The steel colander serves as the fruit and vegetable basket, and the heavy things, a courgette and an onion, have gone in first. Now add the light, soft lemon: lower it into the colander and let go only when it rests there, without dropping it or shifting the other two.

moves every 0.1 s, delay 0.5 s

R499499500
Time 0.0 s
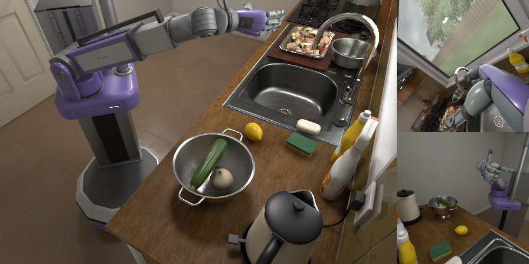C546 R556579466550509586586508450093t515490622i521603619m504605623r487605619l472601598e484586445

hold
Ri501500500r500493502l500498501
Ri502500500m501500500r500464501l501481507
Rm502500500r501442485l504457503
Rm502500500r503441464l509441481
Ri501500500r504464462l509453467
Rr503485473
Rl503494489
Rr500499494l502498494
R498503498500502501500t500501500
R496510495500506502500t500510502i500496501m500495501r500499497
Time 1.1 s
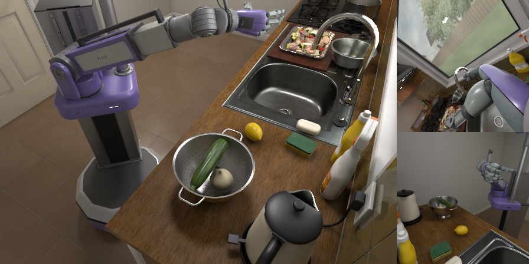C546 R556579466550509586586508450093t515490622i523603619m506605623r489546606l475556601e484585445

R495518493500511503500t500502500i500499500m500498500r500500499
R495523491500516505500t500505501i500498501m500497501
R495525491499518506500t500514501i500494502m500493501r500499496l501500497
R495524491499519507500t500498500i500502500m500501500r500500501l500501500
R495523492499520507500t500505500i500498501m500497500r500500499l501500500
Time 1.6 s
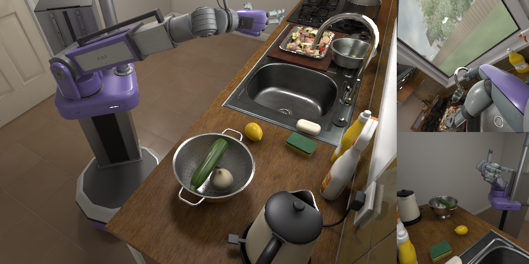C546 R556580466551510585585508448093t515491622i524603619m506605623r491532578l482532571e483587445

R495522493500520507500t500491498i500503499m500503499r500500502l501501502
R496521493500520507500m500502499r500500501
R496519493500520507500
R497518493499520507500
R497518494499520507500
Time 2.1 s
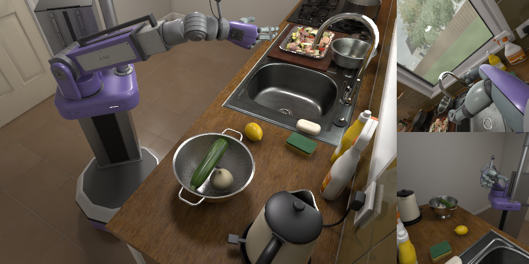C546 R555591461570515570569514429082t515502624i524598621m506599624r491531576l482532569e477592452

R497518494499520507500
R497518494500520507500
R497518494500520507500
R498518494500521507500
R498517495499521506500
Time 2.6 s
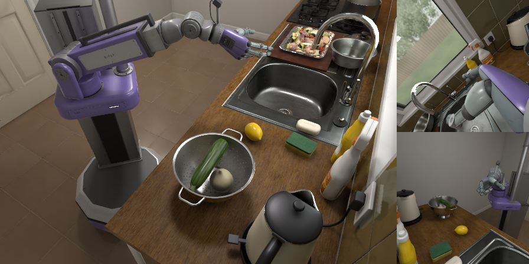C546 R553603456588526540536520409093t515493622i524601620m506602623r491531578l482533570e475597467

R498518495499520507500
R498518495500520507500
R499518494500520507500
R500518494500520507500
R500519494500520507500
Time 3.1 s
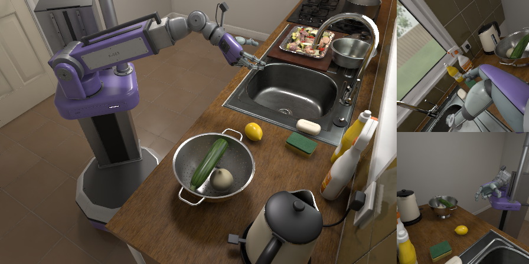C546 R553613452593536509501522402093t515493622i524601620m506602623r491531578l482533570e481600478

R499518494500520507500
R499519494500520507500
R500519494500520507500
R500521494500520507500
R500521493500520507500
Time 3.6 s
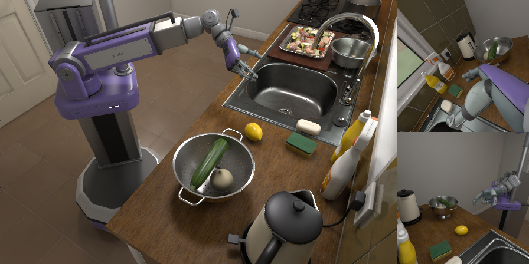C546 R552622449587545480469520407093t515493622i524601620m506602623r491531578l482533570e491603485

R500522492500520507500
R500522492500519507500
R500524492500519507500
R500525492500519507500
R500527491500519506500
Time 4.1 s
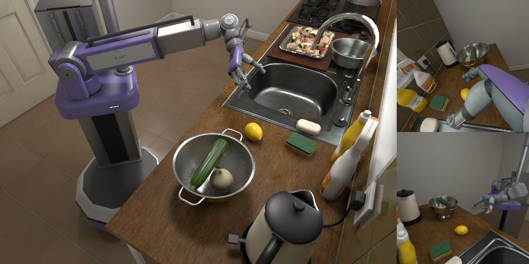C546 R551632445569554453437514423093t515493622i524601620m506602623r491531578l482533570e508608490

R500528491500515505500
R499528491501509503500
R498524493501505502500
R498517496
R499510498
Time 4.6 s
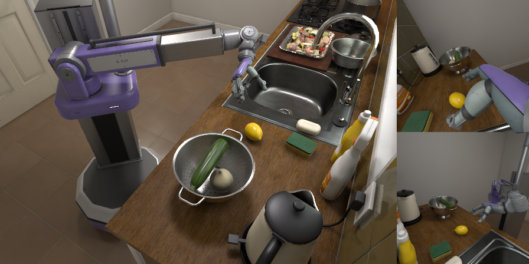C546 R551644441543560433414504449093t515493622i524601620m506602623r491531578l482533570e527618489

R499504499
hold
hold
hold
hold
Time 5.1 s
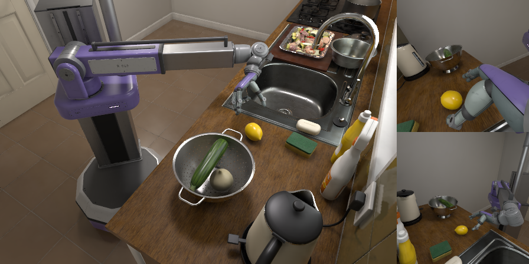C546 R550658437528563427407500463093t515493622i524601620m506602623r491531578l482533570e535630485

hold
R499498500
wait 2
R499499499
hold
R499501498t500502500i500498501m500498500
R499506495500499500500t500506500i500495501m500494500
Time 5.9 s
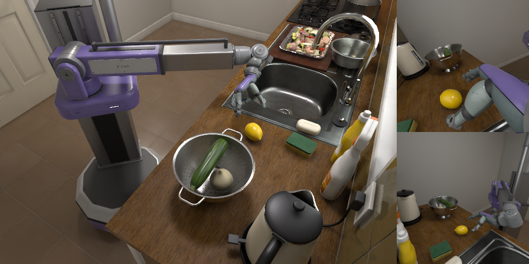C546 R550658437529563428407500463093t515493622i524601620m506602623r491531578l482533570e535630485

R498513490t500509500i500492502m500491500
R496521486500498499500t500505500i500491502m500495500
R496526483500498499500t500505500m500495500
R499523483t500501500i500496501m500499500
R503517484t500509500i500494501m500496500r500499498l501500499
R504511487t500501500i499500500m500498500r500500499l500500501
R503507491t500501500i500501500l500500501
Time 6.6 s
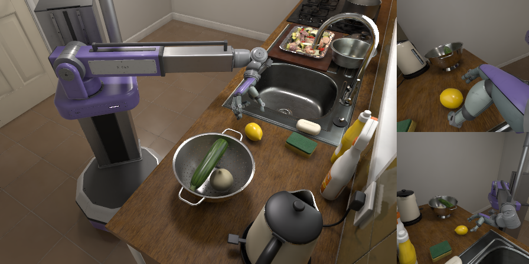C546 R550662434529563428407500462080t515500622i524595622m506595623r491531578l482533570e535632483

R501503496i500503500m500499500
hold
hold
R500500499t500502500i500499500m500498500
R500501498t500505500i500496500m500495500
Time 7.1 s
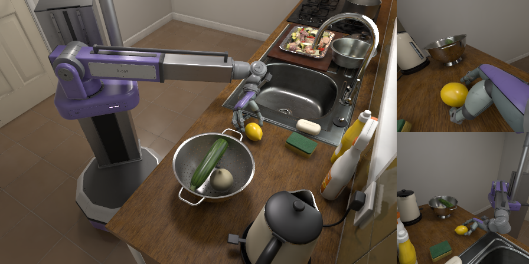C546 R551672426531562428408500461070t515505622i523589623m506591623r491531578l482532570e535641476

R500501498i500495500
R499498499i500494500m500495500
R499488499t500502500i500494500m500495500
R498476499501499501500t500502500i500493500m500495500
R495463497502498502500t500502500i500494500m500495500
R491453493504496504500t500503500i500494500m500495500
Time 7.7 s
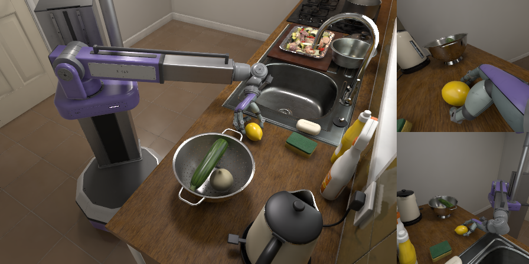C546 R551673426531562428408500461064t515508622i524587623m506587623r491531578l482532570e535642476

R486448488508494507500t500504500i500495500m500495500
R482450484510493510500t500504500i500495500m500495500
R478455481511492511500t500504500i500496500m500495500
R476461479512491511500t500504500i500496500m500495500
R474467477512490511500t500504500i500496500m500495500
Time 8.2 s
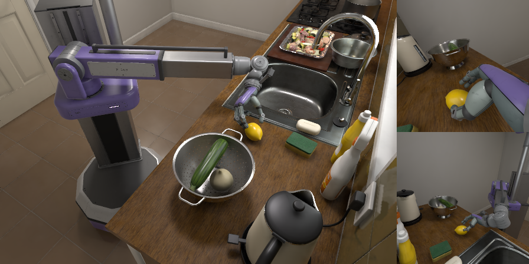C546 R550659424531566431409499458050t515513622i523577623m506579623r491531578l482532570e533630474

R473472476512491512500t500504500i500496500m500495500
R471476476512491512500t499505500i500496500m501495500
R470480475512491512500t499505500i500496500m501495500
R470484474512491511500t500506500i500496500m500495500
R470486473512491511500t500506500i500496500m500495500
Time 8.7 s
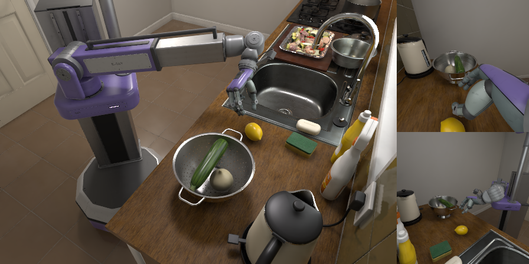C546 R541640417527581448416493446038t516518622i523570623m506571623r491531578l482532570e525610465

R468488473512491512500t500506500i500495500m500495500
R467490472512491512500t500506500i500496499m500495500
R466493471512491512500t500506500i500496499m500495500
R464495469512491511500t500506500m500495500
R463498469511491511500t500506500i501500500m500494500
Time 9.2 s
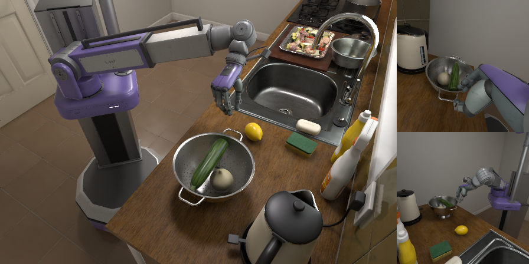C546 R525630404514595473429491430022t515526622i523563623m506562623r491531578l482532570e511593445

R463500469510492510500t500505500m500495500
R467502474508493508500t500506500
R472502478506495506500t500506500
R479502485503498504500t500506500i499503501
R486501489t500504498i499502501m500497499r500500499l501500499
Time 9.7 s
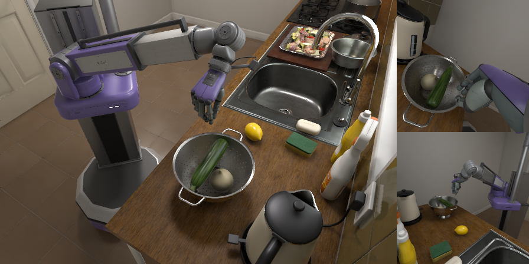C546 R509627391498600493442493419007t515534622i524558622m507555623r491531578l482532571e502587431

R492501495500500500500t501507497i499499500m499496498r500499496l501499496
Rt500507496i499497499l502499496
Rt500503499i500499500m500498499r500499496l502499496
Rm500498499r500499496l501500497
Rr500499496
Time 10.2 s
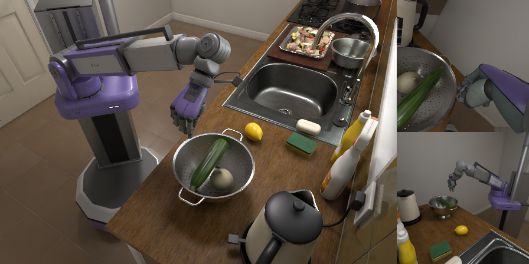C546 R495629380487599504450497414000t515542623i524561622m507552623r491531578l482532570e492587416

R499499500r500499496l500500499
Rr500500497
R502500505499501499500t499499500i500503501m500502500r500500498
R508501514497502497500t499483503i501515502m501516502r500501502l500501502
R515503525494503494500t499466502i501528501m501533502r500501503l500500505
R521504535492505491500t500463500i500525500m500532500l500500505
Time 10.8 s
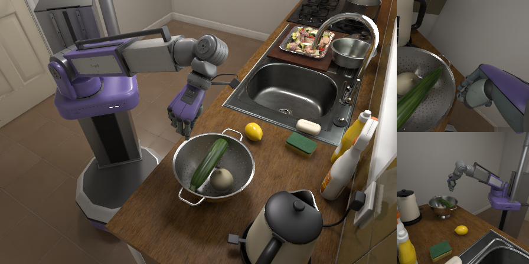C546 R494629379487599504450497413000t516543622i523560622m506551623r492530572l483531564e490587415

R524506540490507489500i499518498m499521498r499501503l500500504
R525506541488508488500t500488498m499512498r499501503
R524507539488507487500t500496499m500507499l500501502
R524508537488507486500i500501500r500500502
R523508536489507486500r500500501l500501502
R522508535488508487500
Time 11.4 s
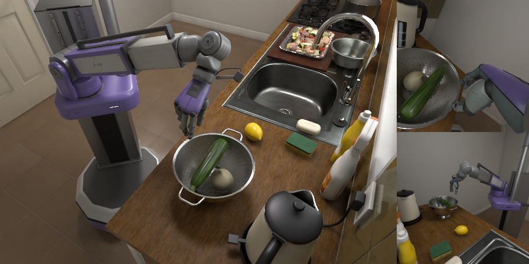C546 R500630387495600497446495416053t515514624i524585623m507581625r492531574l482531567e493589425

R522509534488508487500
R523510533488508487500
R524511533488507486500
R524513533488507486500
R526515534488508487500
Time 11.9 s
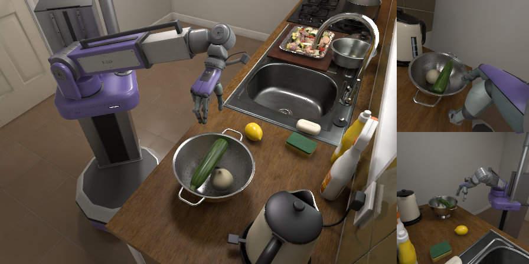C546 R513634406515596476434491425075t515502622i523593622m506593623r491531578l482532570e498596448

R528517534489508487500
R530522532489507487500
R530526528490506488500
R528528521492505491500
R522526511496503495500
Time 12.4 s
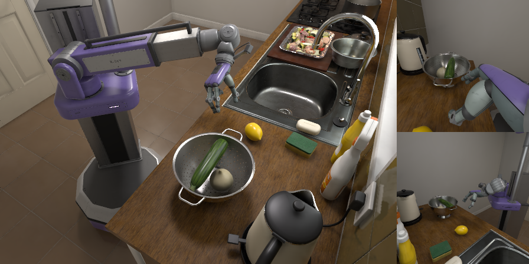C546 R527640424532581451422493438076t515502622i523593622m507593623r491532578l481532571e507609472

R514523502
R508516497500500499500
R503509496
R500504498
hold
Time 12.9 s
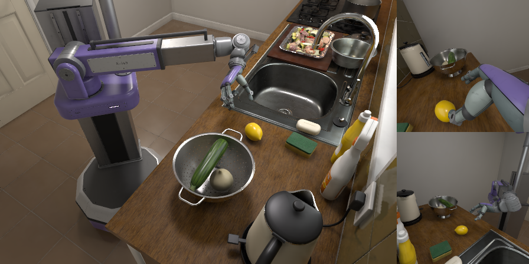C546 R542652438539564434414499448076t515502622i523593622m507593623r491532578l481532571e520625487

hold
hold
hold
R503505495500503500500t500503500i500497501m500497500
R507512491500506500500t500505500i500498501m500498500r500500499l501500500
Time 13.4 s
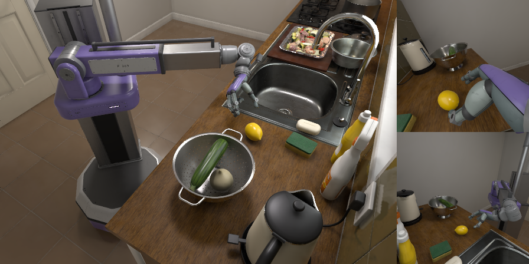C546 R546658437540563433414500449076t515502622i523593622m507593623r491532578l481532571e523630486

R510521487500511500500t500514500i500493501m500494500r500499496l501500498
R509526484501513500500t500499500i501500500m500500499r500500499l501501500
R508524482501510500500t500506500i500496501m500495500r500499498l501500499
R507518482500505500500t500494500i500502500m500501500r500500501l500501502
R504512486t500496499
R503507490
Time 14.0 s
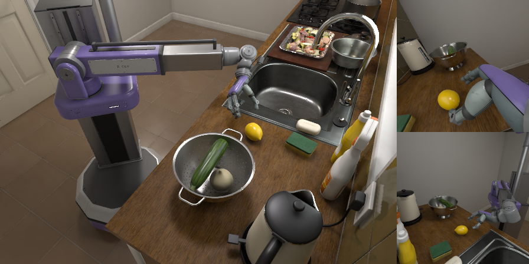C546 R547660436537563432412500452071t515505622i523591623m506591623r491532578l482532570e526632484

R501503495
hold
hold
hold
hold
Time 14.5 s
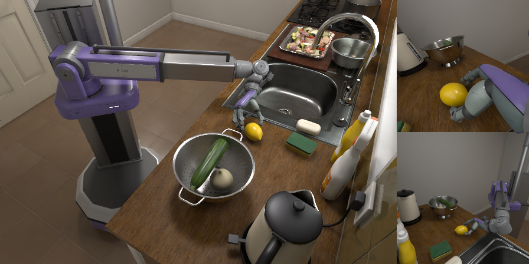C546 R551671427527563427407500464067t515507622i524589623m506589623r491531578l482532570e537641477

Rt500502500i500498500m500497500
Rt500504500i500497500m500495500
Ri500495500m500495500
Rt500503500i500495500m500495500
Rt500503500i500494500m500495500
Ri500494500m500495500
Rt499503500i500494500m500495500
Rt499503500i500495500m500495500
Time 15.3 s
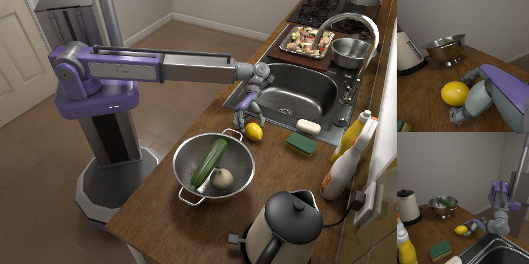C546 R551672426528563427407500464065t515507622i524587623m506587623r491531578l481533570e537642476

Rt500504500i500495500m500494500
Rt500505500i500495500
Rt500501500m500494500
Ri499495500m500498499
Ri499495500
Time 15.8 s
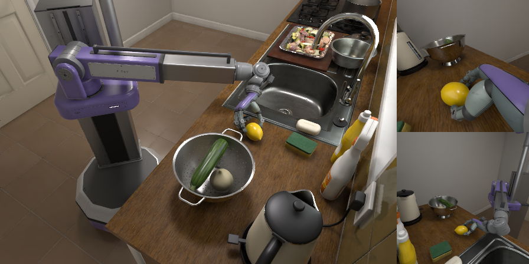C546 R551672426528563427407500464053t515511622i524580623m506579623r491531578l481533570e537642476

hold
Ri500495500
Rt500506499i500498500m499497500r500500499l501500500
Rt500511498i499496499m499495499r500499496l501499497
Ri499495500l502499496
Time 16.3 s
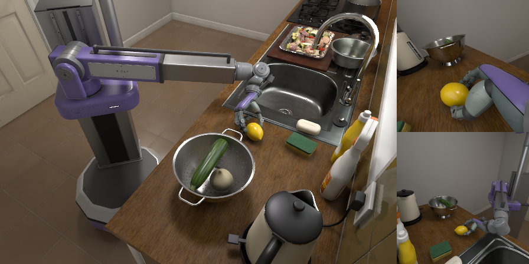C546 R551672426528563427407500464052t515511623i524578623m507577624r491531578l481533570e537641476

Rm500494499r500499496
Rr500499496l502499496
Rt500509499r500499496l501499496
Rr500499496l501499496
Rr500499496l501500497
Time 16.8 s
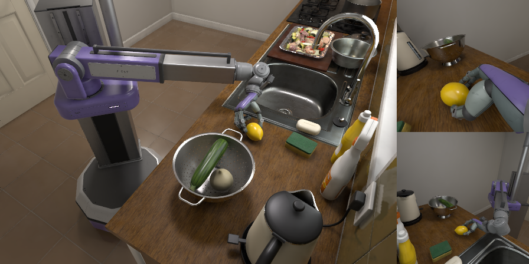C546 R551672426528563427407500464051t515512622i524579623m506578623r491531577l482532569e537642476

Rr500499496l501500498
R499496499r500499496l501501498
R499493499r500500496
R499489499
R499487500
R499488500r500500497
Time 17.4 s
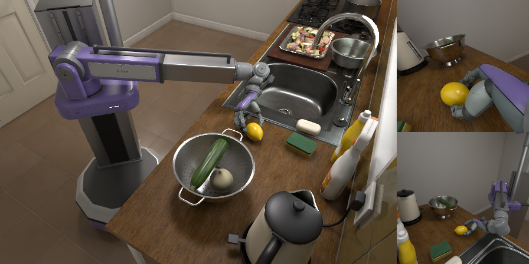C546 R551672426528563427407500464051t516513622i524579623m506578623r492529571l483530562e537641476

R499491500
R499495500
hold
Rl500500501
hold
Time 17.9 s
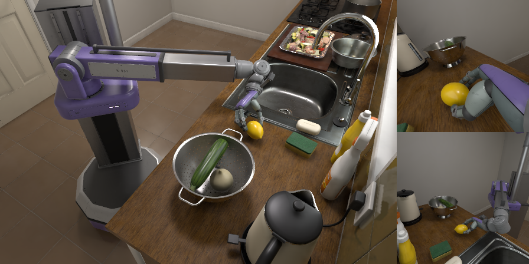C546 R551668426528563428407500464051t515513622i524579623m506578623r492529567l484531559e537638475

hold
R499487499
R497473498501500500500
R493458495503498502500
R487451490505495505500
R481449484508493509500
R476453479510491511500
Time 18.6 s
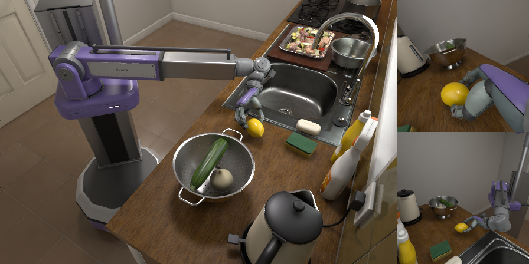C546 R551666426528563428407500464051t515513622i524579623m506578623r492529566l483531559e537636475

R472460476511490512500
R470467474511490513500
R469474473512490513500
R469478473512490513500
R468482473512490513500
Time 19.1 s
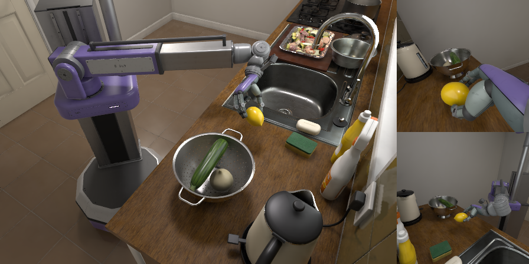C546 R546645422527572436410495457051t515513622i524579623m506578623r492529566l483531559e530613469

R469485473511490513500
R468488471512490513500
R467490471512489513500
R465492470512489513500
R464495469511490513500
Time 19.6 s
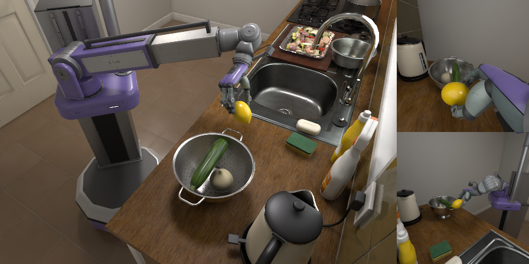C546 R531632409518588457421487440051t515513622i524579623m506578623r492529566l483531559e516597453

R462497468511491512500
R462499468511491511500
R465501471509492510500
R470502475506494508500
R478502482503497504500
